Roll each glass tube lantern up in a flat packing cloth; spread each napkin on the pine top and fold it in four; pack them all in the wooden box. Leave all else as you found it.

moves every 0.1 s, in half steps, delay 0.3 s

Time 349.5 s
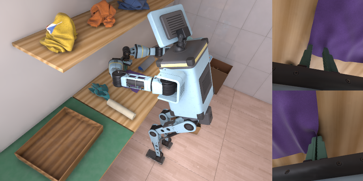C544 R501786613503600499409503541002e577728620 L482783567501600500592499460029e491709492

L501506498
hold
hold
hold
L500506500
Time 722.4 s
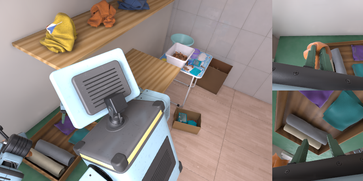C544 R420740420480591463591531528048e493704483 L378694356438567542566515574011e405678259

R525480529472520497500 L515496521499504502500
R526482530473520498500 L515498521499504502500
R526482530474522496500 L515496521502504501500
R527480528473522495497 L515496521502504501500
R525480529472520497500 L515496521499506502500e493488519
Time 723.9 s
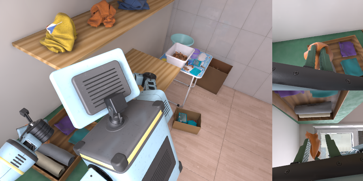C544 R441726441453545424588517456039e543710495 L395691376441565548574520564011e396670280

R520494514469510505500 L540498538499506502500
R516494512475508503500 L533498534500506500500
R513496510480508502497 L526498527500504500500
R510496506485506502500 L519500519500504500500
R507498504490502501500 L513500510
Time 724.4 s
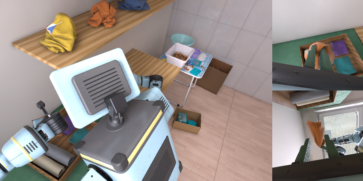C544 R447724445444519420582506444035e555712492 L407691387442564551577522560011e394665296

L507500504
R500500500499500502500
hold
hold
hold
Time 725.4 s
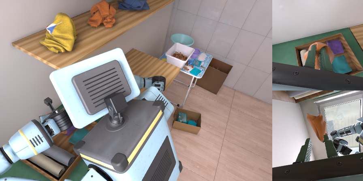C544 R450724447440508420580500440032e559712491 L411691391444564552579522558011e394663302

B500499500
B500496500
B500494500
R502500501 B500491500
B500489500
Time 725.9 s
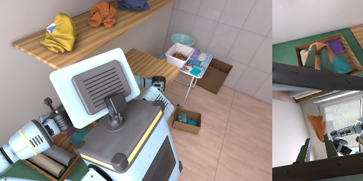C544 R450723447440509420580500440032e560712492 L411691391444564553579522558011e394663303

B500487500
B500485500
B500482500
B500480500
B500478500
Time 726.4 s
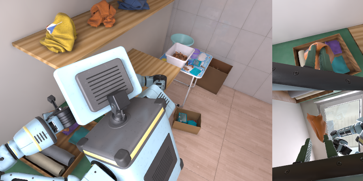C544 R452723451440509420580500440032e562712495 L414691395444564552579522558011e397663307

B500476500
B500474500
B500472500
B500470500
B500469500
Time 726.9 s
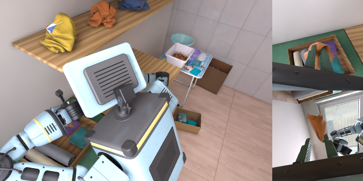C544 R458723461440509420580500440032e568712505 L420691405444564552579522558011e402663316

B500467500
B500466500
B500465500
B500463500
B500463500
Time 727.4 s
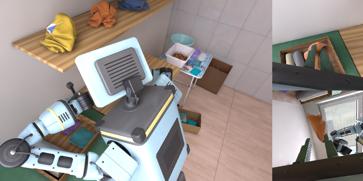C544 R466723475440509420580500440032e576712519 L428691419444564553579522558011e411663330

B499462500
B499461500
B500461500
B500460500
B500459500
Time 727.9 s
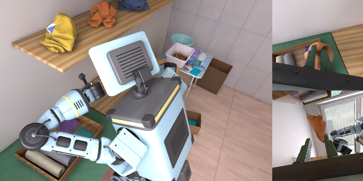C544 R476723492440509420580500440032e586712536 L438691436444564552579522558011e421663347

B500459500
B500459500
B500460500
B500460500
B500461500
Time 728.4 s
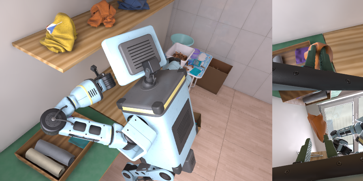C544 R488723511440508420580500440032e598712555 L450691455444564552579522558011e432663366

B500461500
B500462500
B500463500
B500464500
B500465500
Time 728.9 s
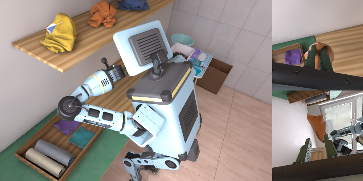C544 R499723529440509420580500440032e609712574 L460691474444564552579522558011e443663385

B500466500
B500468500
B500469500
L498500499 B500471500
B499473500
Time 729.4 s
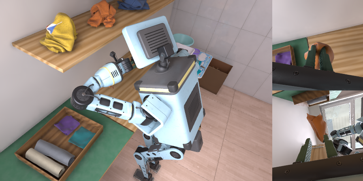C544 R509723546440508420580500440032e619712590 L470691490444564552579522558011e453663401

B499474500
B500476500
B500478500
B500480500
B500483500
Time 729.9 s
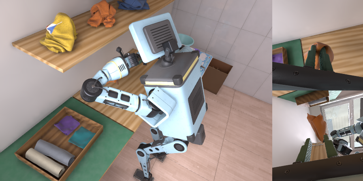C544 R517723559440509420580500440032e627712604 L478691504444564552579522558011e461663415

B500485500
B500487500
B500490500
B500492500
B500494500
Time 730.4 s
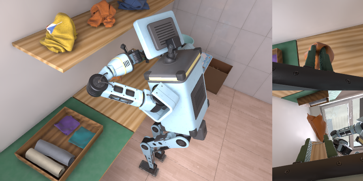C544 R522723569440508420580500440032e633712614 L484691513444564552579522558011e467663425

hold
hold
hold
hold
hold
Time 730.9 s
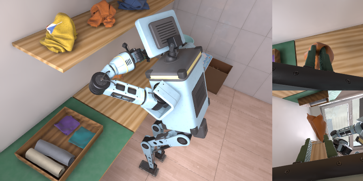C544 R524723572440508420580500440032e634712616 L486691516444564552579522558011e468663427

hold
hold
hold
hold
hold
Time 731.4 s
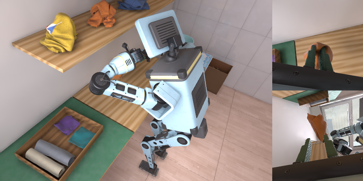C544 R524723571440508420580500440032e634712616 L486691516444564552579522558011e468663427

hold
hold
hold
hold
hold
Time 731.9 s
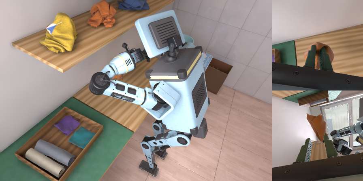C544 R524723571440508420580500440032e634712616 L486691516444564552579522558011e468663427

hold
hold
hold
hold
hold
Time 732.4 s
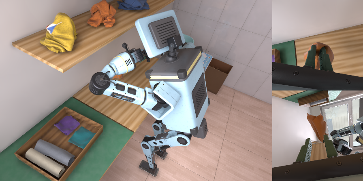C544 R524723571440508420580500440032e634712616 L486691516444564552579522558011e468663427

hold
hold
hold
hold
hold
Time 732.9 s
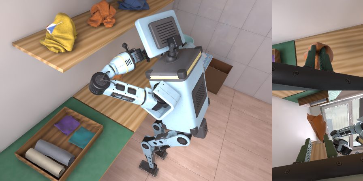C544 R524723571440508420580500440032e634712616 L486691516444564552579522558011e468663427

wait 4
R498504496500502500500 L497502501501498498500
R495506492500504500500 L496502502504496498500
R492512486499508502500 L493504503504494498500
R489516479499512502503 L492506505505492496500
R484522472497514501500 L490508505509490493500
